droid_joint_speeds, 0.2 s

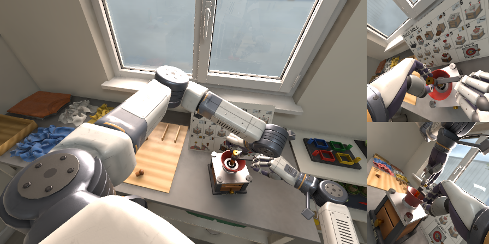R joints 32 7 -28 64 102 -69 -87, 551 65 184, 0 72 -70, 0 70 72, 2, tips 15 38 124, 21 55 126, 4 55 126, -12 56 122, -27 58 109. L joints 85 27 -105 101 59 -103 135, 531 151 224, -5 2 -100, -51 -86 1, 17, tips 14 -30 124, 24 -63 126, 6 -61 125, -10 -43 56, -22 -42 51. Torso joints 888. Base. Camera 111 55 754, 53 49 -69, 68 -74 0

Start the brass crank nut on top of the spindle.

[0.00, 0.00, 0.01, 0.00, 0.01, -0.01, -0.01, 0.98, 0.000, 0.000, 0.000, 0.000, 0.000, 0.000, 0.000, 0.000, 0.000, 0.000, 0.000, 0.000, 0.000, 0.000, 0.000, -0.02, -0.02, 0.00, -0.02, -0.01, 0.00, 0.01, 0.98, 0.000, 0.000, 0.000, 0.000, 0.000, 0.000, 0.000, 0.000, 0.000, 0.000, 0.000, 0.000, 0.000, 0.000, 0.000, 0.000, 0.000, 0.000, 0.00]
